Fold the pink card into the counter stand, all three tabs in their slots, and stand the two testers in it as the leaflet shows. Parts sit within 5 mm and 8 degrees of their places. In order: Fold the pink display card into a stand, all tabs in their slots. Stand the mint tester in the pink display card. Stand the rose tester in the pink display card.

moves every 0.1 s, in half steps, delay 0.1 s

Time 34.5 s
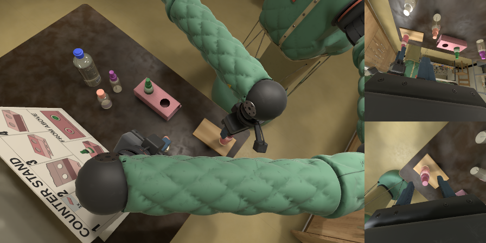C569 R554656300500600500407500463060e503611415 L502626284541577550423500563000e607587265

R500556502
R502534504
R504516502
R502502502
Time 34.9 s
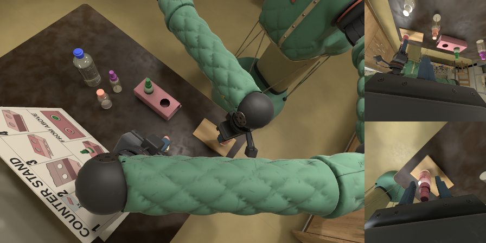C569 R553667300500600500407500463050e503619415 L502627284541577550423500563000e607587265

hold
R500496502500500500477
hold
hold
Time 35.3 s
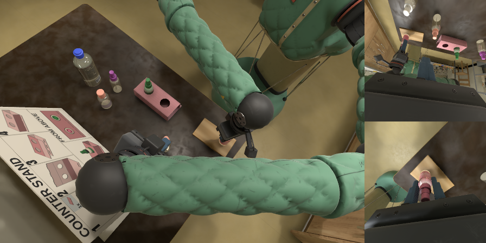C569 R553667300500600500407500463032e503619415 L502627284541577550423500563000e607587265

hold
R502496502500500500493
R502496502500500500504
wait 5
R476474518500516500500
R451454534500532500500
R427450550498542500500e467486557
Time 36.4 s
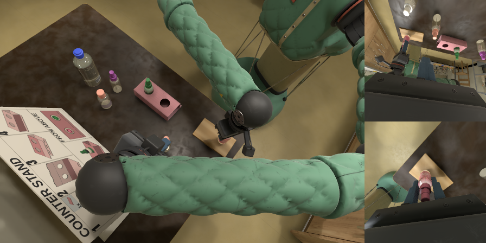C569 R550664302500600500405500470032e502619416 L502627284541577550423500563000e607587265

R419466555500542500500e466490563
R412470558500542500500e466494567
R412472558500540500500e470496564
R410468558500540500500e472490566
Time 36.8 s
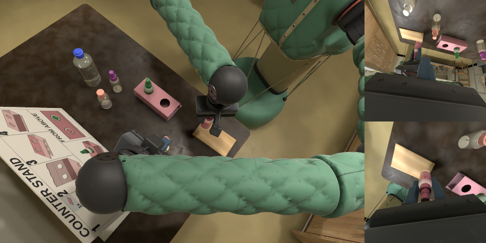C569 R533657312500600499400500499032e495615430 L502627284541577550423500563000e607587265

R412472558502542500500
R415468554500542500500
R425474551500540500500
R432480546500540500500
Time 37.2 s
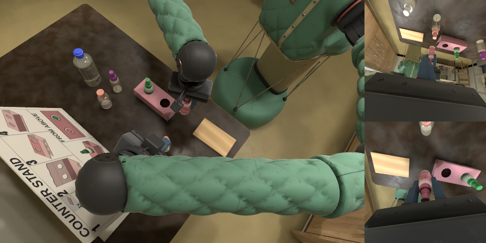C569 R515652323500600500404500529032e489612444 L502627284541577550423500563000e607587265

R440488539500538500500
R451516532500526500500
R461540529500516500500e492526523
R478536518 Le477506510
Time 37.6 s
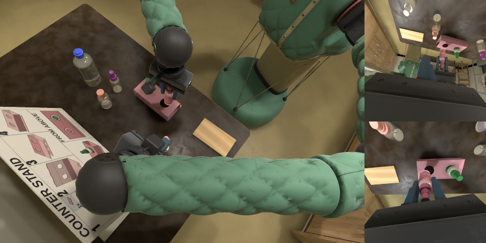C569 R503653331500600500413500550032e486612454 L502627284541577550423500563000e607587265

Re500510498
hold
hold
hold
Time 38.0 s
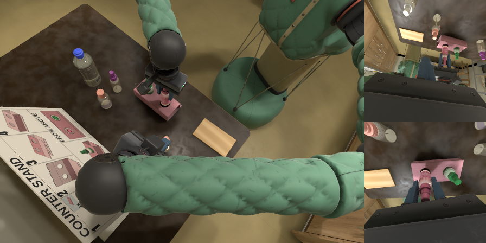C569 R501657332500600500414500551032e485614457 L502627284541577550423500563000e607587265

hold
R500510502
R500524502
R500542502
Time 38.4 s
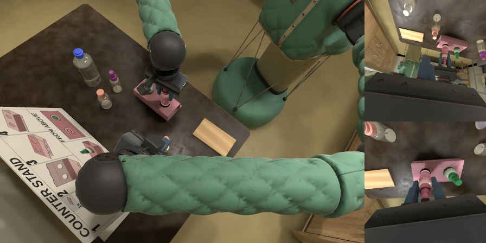C569 R501658332500600500414500551032e485615457 L502627284541577550423500563000e607587265

R502550502
R502546502
R502530502500500500524
R502512502
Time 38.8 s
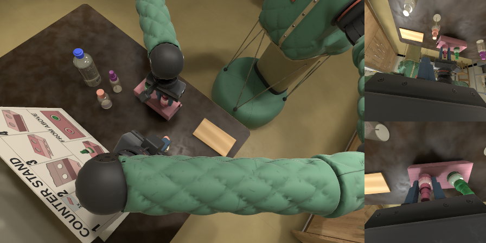C569 R501668332500600500414500551032e485620457 L502627284541577550423500563000e607587265

hold
hold
hold
hold
R500458502
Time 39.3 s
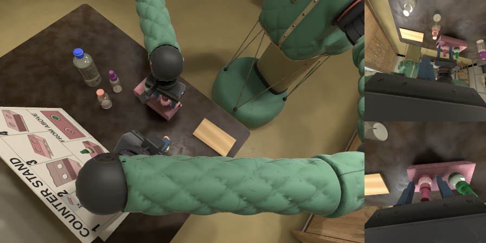C569 R501669332500600500414500551056e485621457 L502627284541577550423500563000e607587265

R500420502e503462488 Le479512510
R502398502
R502398502
R500398502
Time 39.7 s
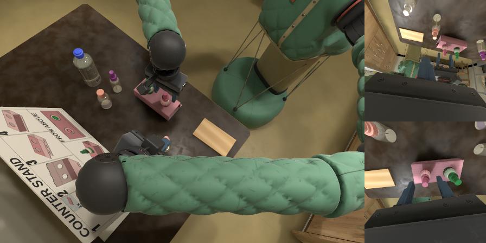C569 R501654332500600500414500551056e485614457 L502627284541577550423500563000e607587265

R500408504
R502440504
hold
hold
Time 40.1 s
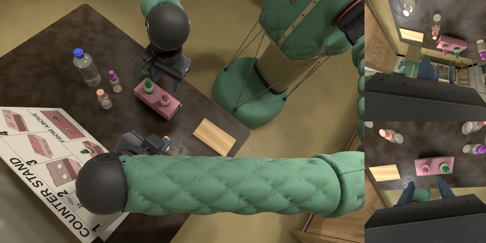C569 R501639332500600500414501551056e486606456 L502627284541577550423500563000e607587266

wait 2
R502496502 L502496504500500500540
L502496504500500500540
L502496502500500500540
L502496502500500500540
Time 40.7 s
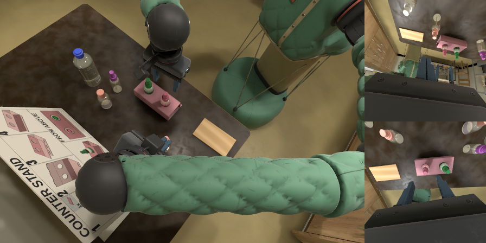C569 R501639332500600500414500551056e486606456 L502627284541577550423500563012e607587266

L502496502500500500537
hold
hold
hold
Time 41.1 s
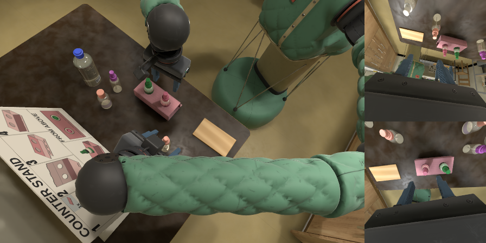C569 R501639332500600500414500551056e486606456 L502627284541576550423500563060e607587265

hold
hold
hold
hold
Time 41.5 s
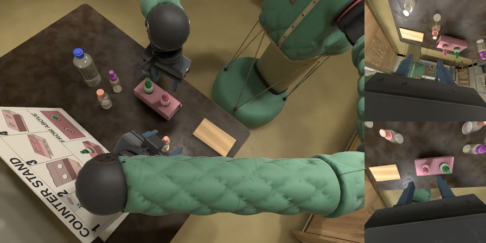C569 R501639332500600500414500551056e486606456 L502627284541576550423500563060e607587265

L502496502
hold
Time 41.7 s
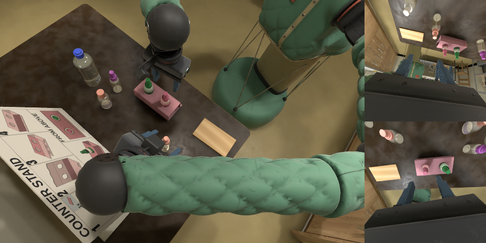C569 R501639332500600500414500551056e486606456 L502627284541576550423500563060e607587265

hold
hold
hold
hold
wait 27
done
